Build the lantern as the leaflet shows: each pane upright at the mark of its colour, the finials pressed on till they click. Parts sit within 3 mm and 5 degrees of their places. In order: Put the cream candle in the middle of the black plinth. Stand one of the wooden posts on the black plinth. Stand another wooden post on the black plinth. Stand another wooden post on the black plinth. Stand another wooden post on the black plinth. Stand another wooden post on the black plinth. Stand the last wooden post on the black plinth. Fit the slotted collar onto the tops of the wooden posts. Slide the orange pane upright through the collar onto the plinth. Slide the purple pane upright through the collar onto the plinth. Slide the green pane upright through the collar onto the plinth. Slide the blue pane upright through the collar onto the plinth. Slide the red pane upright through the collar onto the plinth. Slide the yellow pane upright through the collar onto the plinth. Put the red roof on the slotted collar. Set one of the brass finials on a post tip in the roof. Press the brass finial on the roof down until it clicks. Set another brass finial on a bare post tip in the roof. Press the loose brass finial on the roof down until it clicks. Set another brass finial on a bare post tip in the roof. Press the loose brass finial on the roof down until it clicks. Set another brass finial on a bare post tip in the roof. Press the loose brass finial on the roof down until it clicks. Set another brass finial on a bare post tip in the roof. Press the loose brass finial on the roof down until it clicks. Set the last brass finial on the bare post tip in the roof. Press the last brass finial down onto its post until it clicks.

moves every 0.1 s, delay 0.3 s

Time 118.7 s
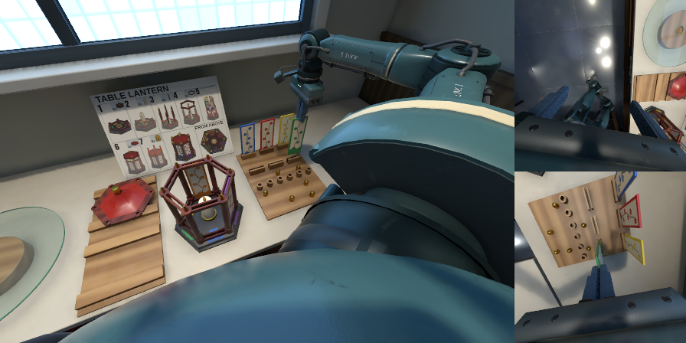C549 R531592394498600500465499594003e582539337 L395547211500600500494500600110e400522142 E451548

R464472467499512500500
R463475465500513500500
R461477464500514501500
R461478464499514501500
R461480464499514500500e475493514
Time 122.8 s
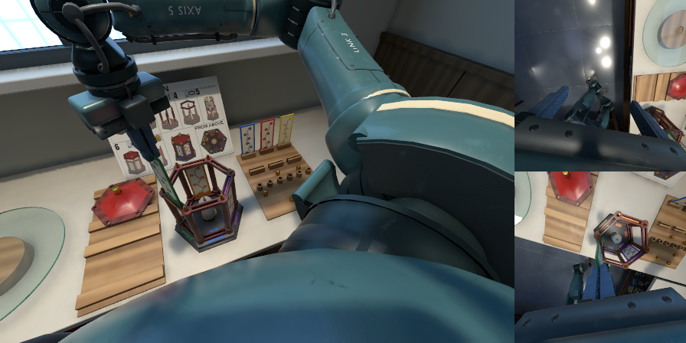C549 R451566317499600501560499580003e519519350 L395547211500600500494500600110e400522142 E451548

R501537500500500499500
R501543500e499516503
R501545500e500516503
R501542500
R501535500
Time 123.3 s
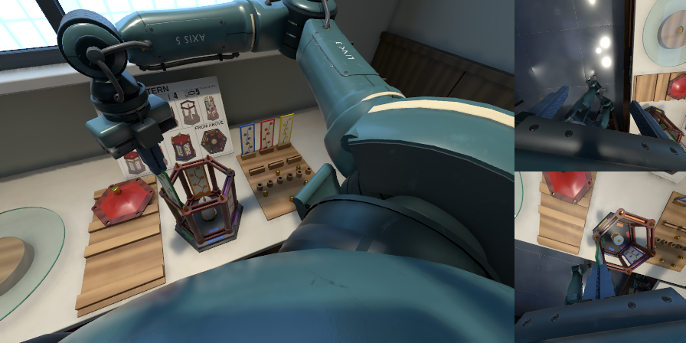C549 R451580317500600501560499580003e518525352 L395547211500600500494500600110e400522142 E451548

R501527500
R500514500
R500504500
R500500500
hold
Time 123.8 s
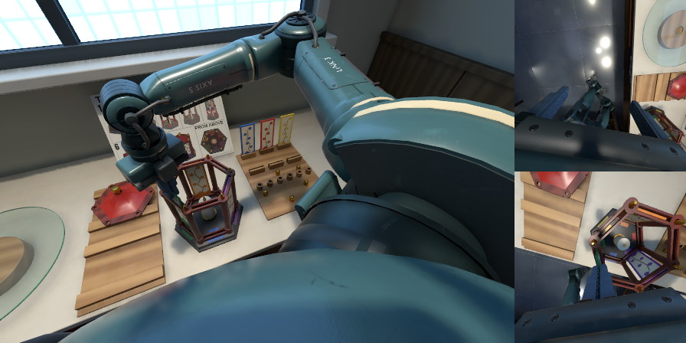C549 R452596317500600501560500580003e518532352 L395547211500600500494500600110e400522142 E451548

hold
R498501501
R497503501499500500500
R498504501
R499505501
R500505501
R500505500
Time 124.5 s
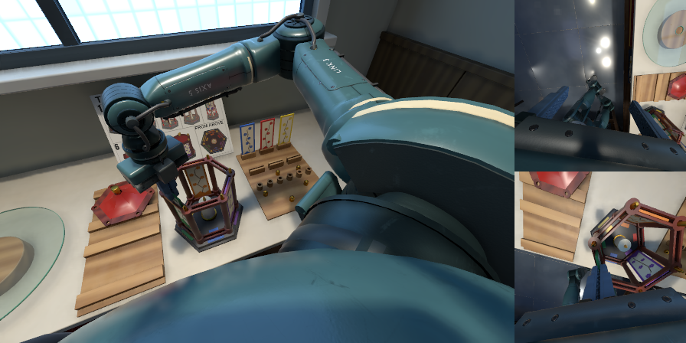C549 R451597318500600500560500580003e517533352 L395547211500600500494500600110e400522142 E451548

R500505499
R500505499
R500505500
R500505501
hold
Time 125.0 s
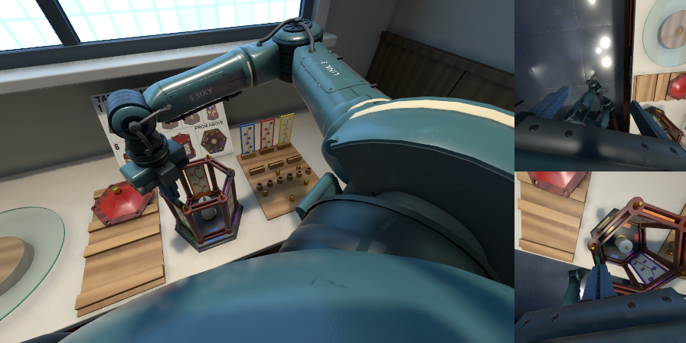C549 R451600318500600500560500580003e517534352 L395547211500600500494500600110e400522142 E451548

hold
hold
R500500499500500501517
hold
R500500500
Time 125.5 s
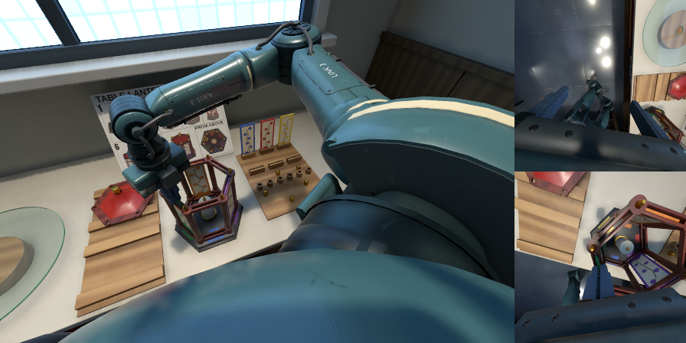C549 R451601318500600500560500580003e517535353 L395547211500600500494500600110e400522142 E451548

hold
R500493500
R500482500
R504475508500497500500
R511476523500492499500
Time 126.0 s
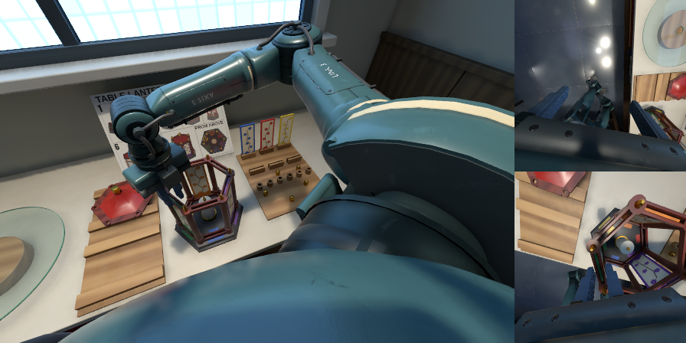C549 R451601318499600500560501580020e517534353 L395547211500600500494500600110e400522142 E451548

R517484538500487500500
R522494547500484500500e537497503
R525501551500483500500
R525503552500482500500
R525504552501480499500
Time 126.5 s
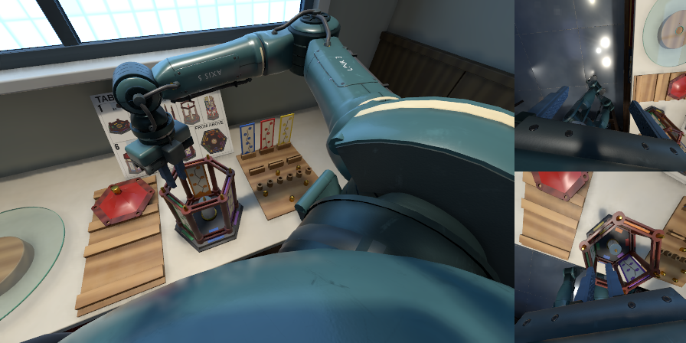C549 R456591329499600500549501587020e530531354 L395547211500600500494500600110e400522142 E451548

R524504551501480499500
R524503550501480500500
R524503550501480500500
R524503550501480500500
R524503551500480500500
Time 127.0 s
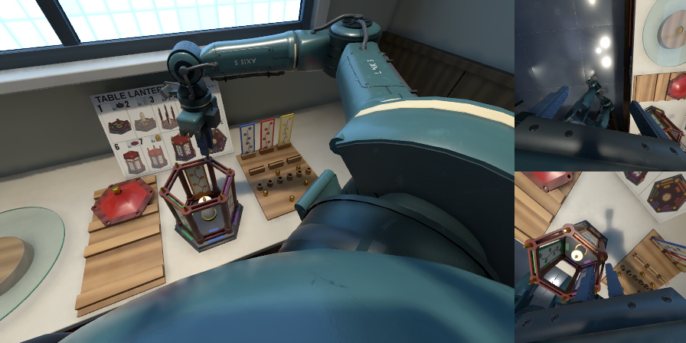C549 R468592356500600500517500599020e545534353 L395547211500600500494500600110e400522142 E451548

R524503551500481500500
R524504551501482500500e502498499
R522505547501483500500e498498500
R519506541501486500500
R515510531501489500500
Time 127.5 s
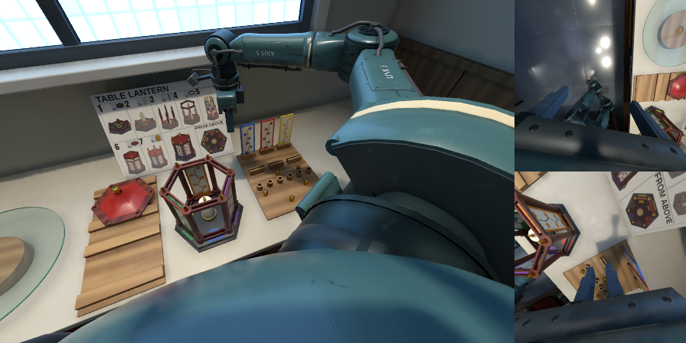C549 R480594383499600499481500598020e549535353 L395547211500600500494500600110e400522142 E451548

R510514520501492500500
R505513511501495500500
hold
R500501501500499500500
hold
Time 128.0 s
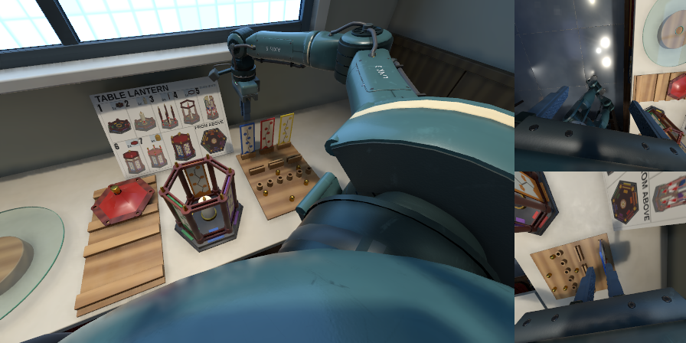C549 R488599400499600500461500592020e547537353 L395546211500600500494500600110e400522142 E451548

hold
hold
hold
R500509500
R501518500
R501520500
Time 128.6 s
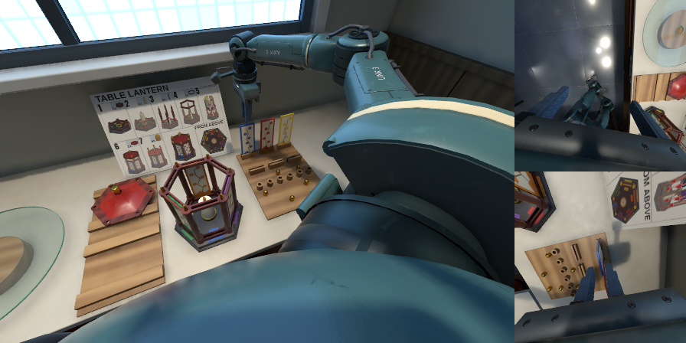C549 R488600401499600500460499592020e547537353 L395547211500600500494500600110e400522142 E451548

R500515500
R500509500
hold
hold
hold
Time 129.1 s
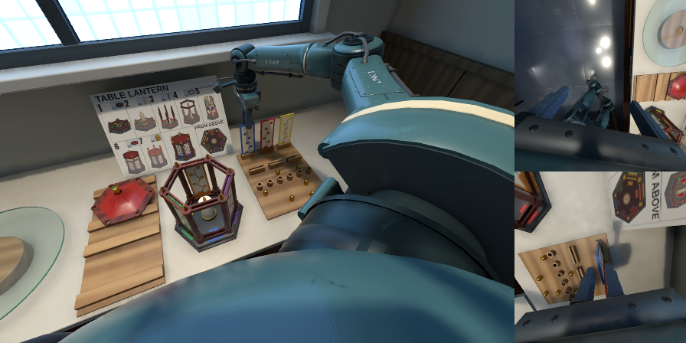C549 R488607401499600500460500592020e546540353 L395547211500600500494500600110e400522142 E451548

R500500500500500500480
hold
hold
hold
hold
hold
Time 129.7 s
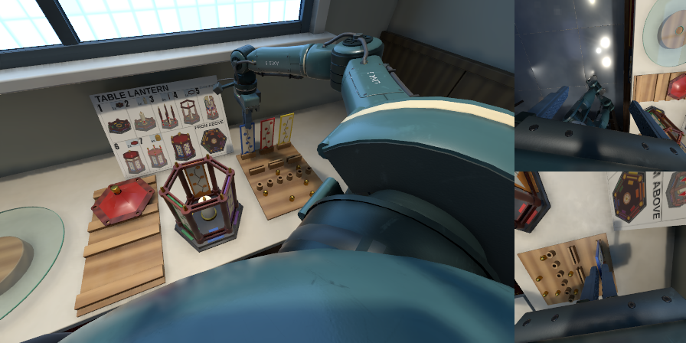C549 R488607401499600500460500592003e546540353 L395547211500600500494500600110e400522142 E451548

R500494500
R500482500
R499469499
R498458497
R497452492
R496449485
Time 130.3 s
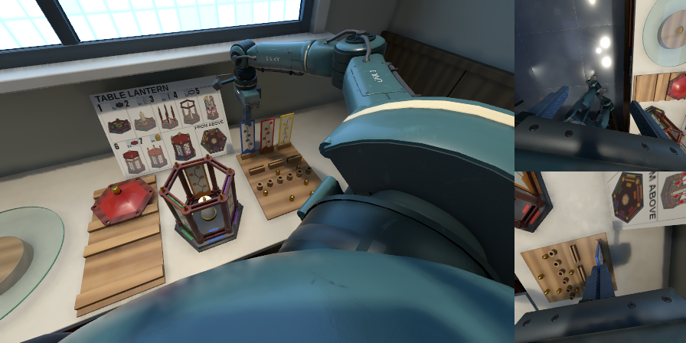C549 R488601401499600500460499592003e547538353 L395547211500600500494500600110e400522142 E451548

R493450477
R491454469499501500500
R490460462e507487497
R489465456e506487497
R488470452
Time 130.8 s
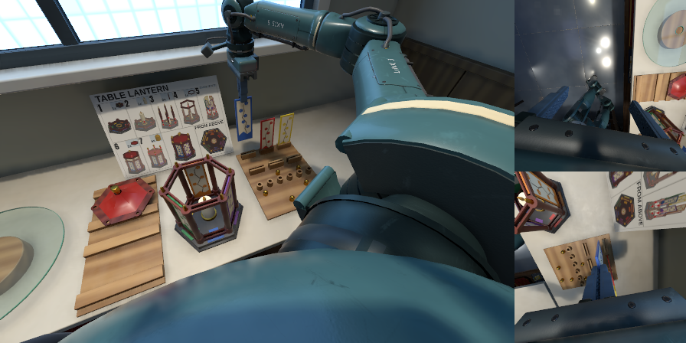C549 R486575391499600501460499592003e550531352 L395547211500600500494500600110e400522142 E451548

R487475450
R486479448
R486482446
R486484445
R486484445e489487500
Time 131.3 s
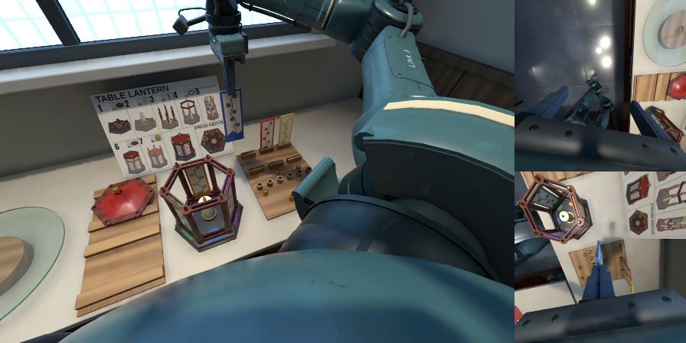C549 R480560366499600501461499592003e552526351 L395547211500600500494500600110e400522142 E451548

R485485445e485485500
R485486444e482484500
R486489444e480485500
R486493445e476485499
R488503451498500500500e477489499
